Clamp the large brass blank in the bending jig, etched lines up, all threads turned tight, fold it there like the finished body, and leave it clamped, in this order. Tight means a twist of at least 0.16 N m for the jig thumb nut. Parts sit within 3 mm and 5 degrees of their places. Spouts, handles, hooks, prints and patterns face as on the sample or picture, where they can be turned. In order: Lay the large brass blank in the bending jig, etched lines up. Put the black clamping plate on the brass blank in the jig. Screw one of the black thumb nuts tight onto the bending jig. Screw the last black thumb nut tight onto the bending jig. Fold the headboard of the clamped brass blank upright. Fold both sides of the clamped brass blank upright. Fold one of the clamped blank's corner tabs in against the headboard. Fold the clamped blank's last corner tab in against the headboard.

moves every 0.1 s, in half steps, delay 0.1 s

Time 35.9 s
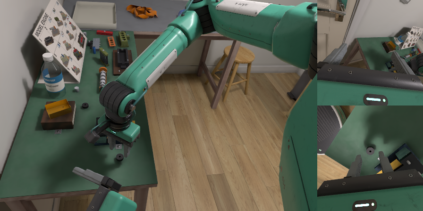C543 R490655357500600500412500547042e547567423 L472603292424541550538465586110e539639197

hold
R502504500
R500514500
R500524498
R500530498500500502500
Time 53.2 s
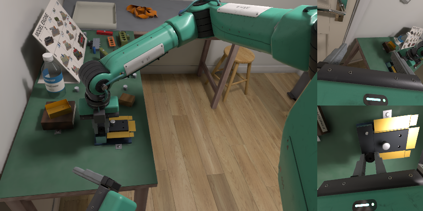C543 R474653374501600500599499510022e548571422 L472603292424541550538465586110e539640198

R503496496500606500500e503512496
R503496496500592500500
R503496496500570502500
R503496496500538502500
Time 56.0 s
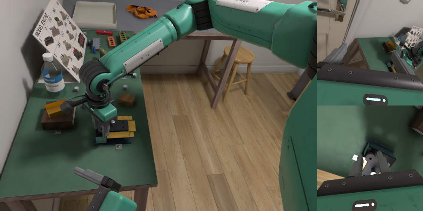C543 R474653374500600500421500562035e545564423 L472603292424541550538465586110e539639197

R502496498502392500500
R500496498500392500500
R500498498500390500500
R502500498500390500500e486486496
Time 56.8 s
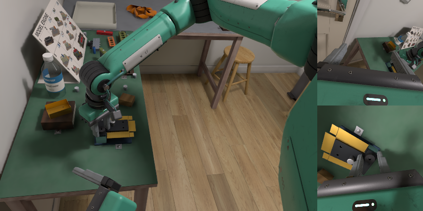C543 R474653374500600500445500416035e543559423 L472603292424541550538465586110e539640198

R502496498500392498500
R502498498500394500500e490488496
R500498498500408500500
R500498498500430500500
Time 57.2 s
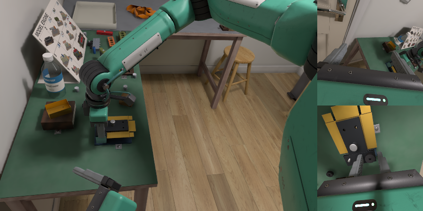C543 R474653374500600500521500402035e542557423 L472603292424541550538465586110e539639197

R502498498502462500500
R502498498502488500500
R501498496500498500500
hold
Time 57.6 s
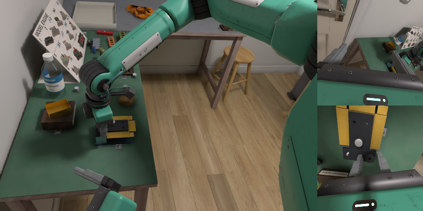C543 R474653374500600500545500411035e541556422 L472603292424541550538465586110e539639197

hold
R502496498500504500494
R502496498500512500500
R502498498500534500494
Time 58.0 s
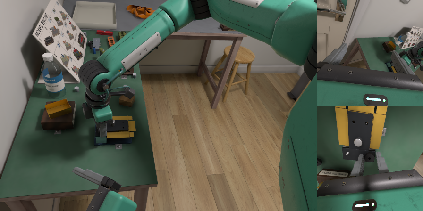C543 R474653374500600500543500410029e541556422 L472603292424541550538465586110e539639197

R502498498500558500500
R502498498500582500494
R503498496500600500500
R503498496500608500500e502506500
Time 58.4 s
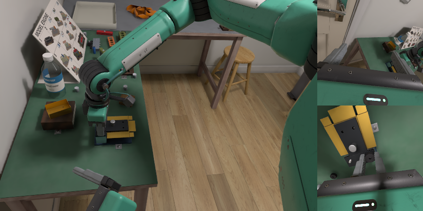C543 R474653374500600500494500400022e542557423 L472603292424541550538465586110e539639197

R503498496500610502500
R503498496500610502494
R503498496500608500500
R503498496500608500500
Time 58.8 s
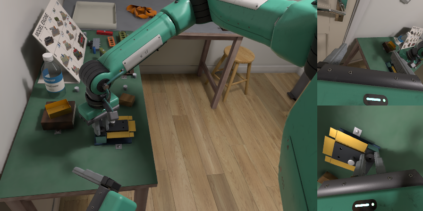C543 R474653374500600500423500437022e543559423 L472603292424541550538465586110e539639197

R503498496500610500500e500510498
R503498496500610502500
R503498496500608502500
R503498496500608502500e500510498
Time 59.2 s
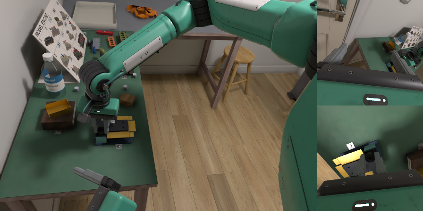C543 R474653374500600500401500514022e544562423 L472603292424541550538465586110e539639197

R503498496500608502500
R503498496500608502500
R503498496500610502500
R503498496500610502500
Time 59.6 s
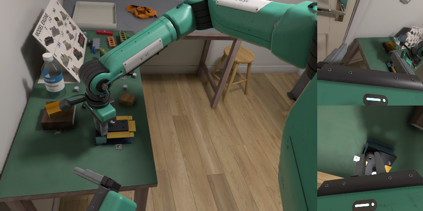C543 R474653374500600500443500582022e545564423 L472603292424541550538465586110e539640197

R503498496500608502500e502510498
R503498496500608502500
R503498496500610500500
R503498496500610500500
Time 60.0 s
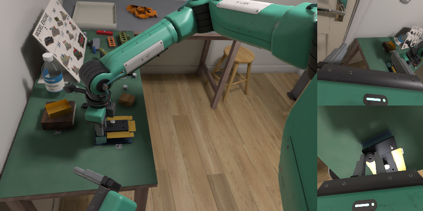C543 R474653374500600500522500598022e547567423 L472603292424541550538465586110e539640197

R503498496500608500500e502510498
R503498496500608500500
R503498496500610500500
R503498496500610500500
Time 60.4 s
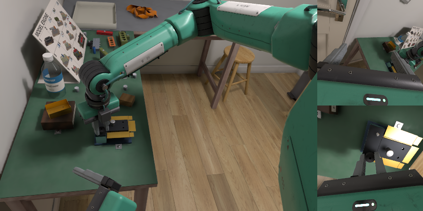C543 R474653374500600500587499550022e548569422 L472603292424541550538465586110e539640197

R503498496500608502500e502510498
R503498496500610502500
R503496496500608500500
R502496498500594500500
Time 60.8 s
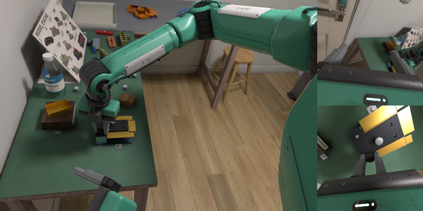C543 R474653374500600500596500472022e549572422 L472603292424541550538465586110e539640198

R502496498500574500500
R502498498500542500504
hold
R502498498500504500500
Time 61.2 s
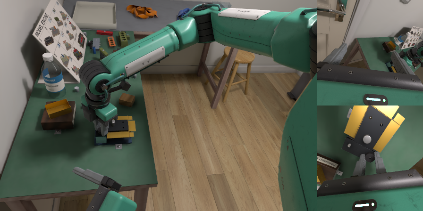C543 R473653374500600500575500434022e550575422 L472603292424541550538465586110e539640198

hold
R502498498500500500504
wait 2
R502498498500496500513
R502498498500488500500
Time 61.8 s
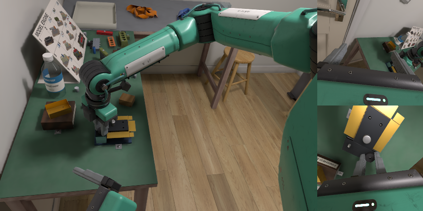C543 R473653374500600500575500434022e550575422 L472603292424541550538465586110e539640198

R502498498500466500500
R500496498500442500500e492486501
R500496498502420500500
R500498498502402500500
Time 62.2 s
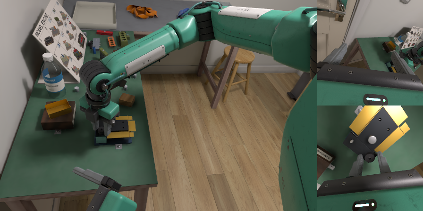C543 R474653374500600500592500461035e549573422 L472603292424541550538465586110e539640198

R503498496500394498500
R502498498500394498500
R500498498500394500500e492484501
R500496498500392500500
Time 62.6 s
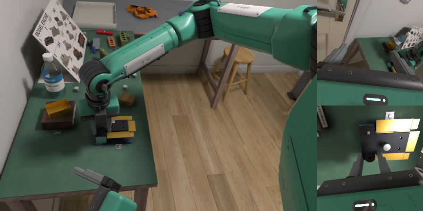C543 R474653374501600500592499538035e548571422 L472603292424541550538465586110e539640197

R502496498500392500500
R502498498500394500500
R500498498500394500500
R500498498500392500500e492486501
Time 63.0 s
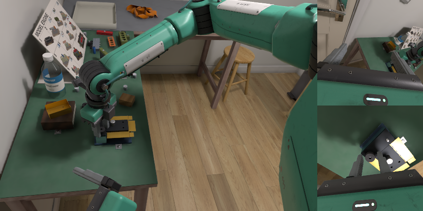C543 R474653374500600500536500593035e547568423 L472603292424541550538465586110e539639197

R500498498500392500500
R502496498502392500500
R502496498500394500500
R502498498500394500500e492488499
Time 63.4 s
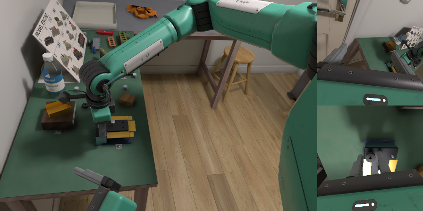C543 R474653374500600501456499590035e546565423 L472603292424541550538465586110e539640198

R500498498500392500500
R500498498500392500500
R502498498500394500500
R502498498500394500500e490484498
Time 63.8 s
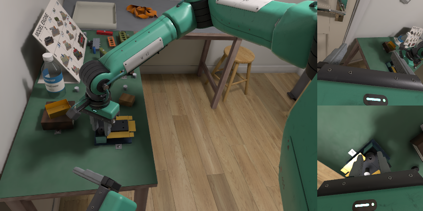C543 R474653374500600500405500530035e545563423 L472603292424541550538465586110e539640197

R500498498502392500500
R500498498502392500500
R502498498500394498500
R502496498500396498500
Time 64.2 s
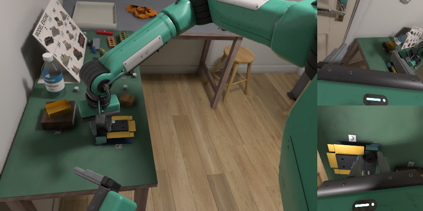C543 R474653374500600500413500451035e544560423 L472603292424541550538465586110e539640197

R500496498500410500500
R500498498500432500500
R502498498500462500500
hold
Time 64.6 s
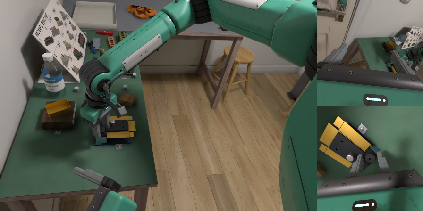C543 R474653374500600500455500411035e543559423 L472603292424541550538465586110e539640197

hold
hold
R500498498502504500494
R500498498502512500500
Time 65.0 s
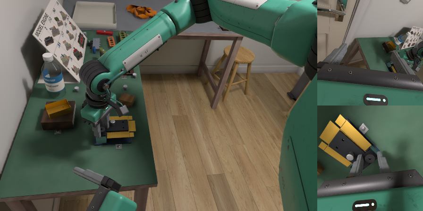C543 R474653374500600500457500410035e543559423 L472603292424541550538465586110e539640197

R502498498500534500500e498498500
R502498498500556500494
R500496498500580500500
R500498498500598500494
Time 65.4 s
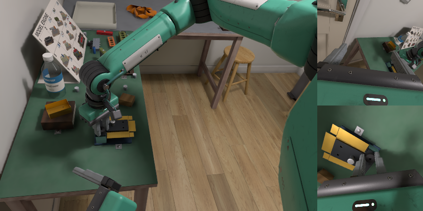C543 R474653374500600500431500428023e543559423 L472603292424541550538465586110e539640198

R500498498500606502500
R502498498500608502500e500508498
R502498498500608500500
R502498498500608500500
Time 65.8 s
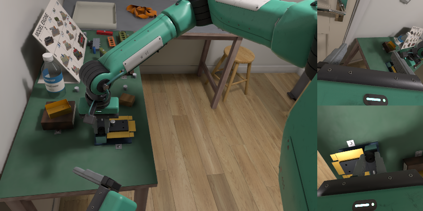C543 R474653374500600500400500498023e544561423 L472603292424541550538465586110e539640198

R502498498500608502500
R502498498500608502500
R502498498500610500500e500508498
R503498496500610500500
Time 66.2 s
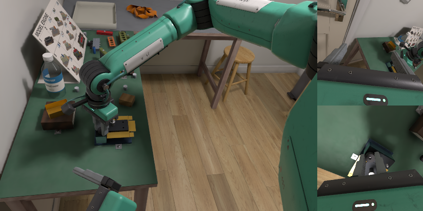C543 R473653374500600500429500571023e546564423 L472603292424541550538465586110e539640197

R503498496500610500500
R503498496500606500500
R503498496500590500500
R503498496500572500500
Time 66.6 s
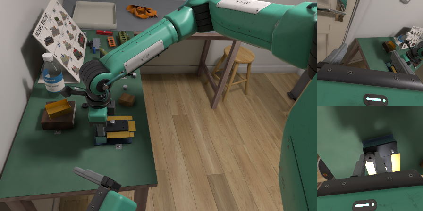C543 R474653374500600501500499600023e546566423 L472603292424541550538465586110e539639197

R501498496500540500500
R500498498500514500500
R500498498500504500504
Re494494499
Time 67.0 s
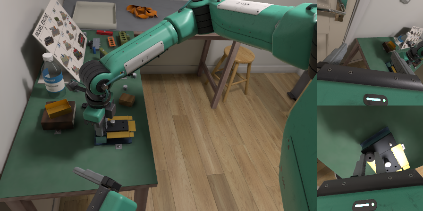C543 R474653374501600500524500597022e547568423 L473603292424541550538465586110e539639197

hold
hold
R500498498500520502500
R500498498500540502500
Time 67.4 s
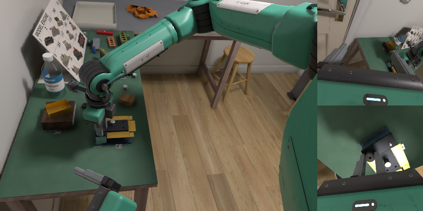C543 R474653374500600500526500597022e546567423 L472603292424541550538465586110e539639197

R500498498500548500500
R501498496500546500500
R501498496500530500500
R503498496
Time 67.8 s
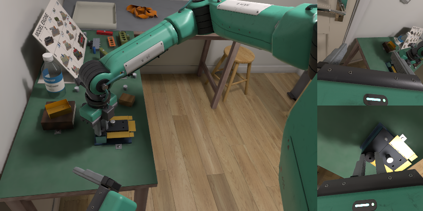C543 R474653374500600500555500584022e547568423 L472603292424541550538465586110e539639197

hold
hold
R503498496500528500500
R503498496500558500500
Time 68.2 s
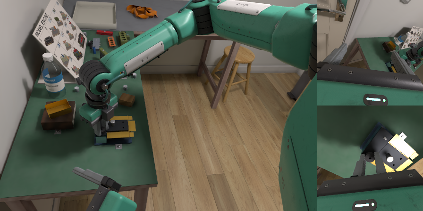C543 R474653374500600500558500581022e547568423 L472603292424541550538465586110e539639197

R500498498500582500500
R500498498500600500500e500508498
R500498498500608500500
R500498498500610500500
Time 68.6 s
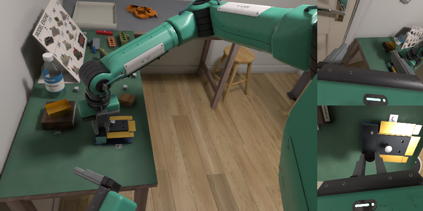C543 R474653374500600500595500530022e548570422 L472603292424541550538465586110e539640197

R502498498502610500500
R502498500502608500504
R502498498500592500500e502508498
R502498498500572500500
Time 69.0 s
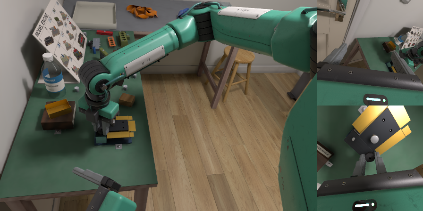C543 R473653374500600500589500454023e549573422 L472603292424541550538465586110e539640198

R502498498500540500500
R502498498500514500500
R502498498500504500504
hold
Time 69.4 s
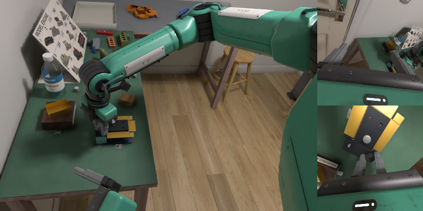C543 R473653374500600500575500433022e550574422 L472603292424541550538465586110e539640198

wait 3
R502498498500496500513
R502498498500488500500
R502498498500466500500
R502498498500442500500
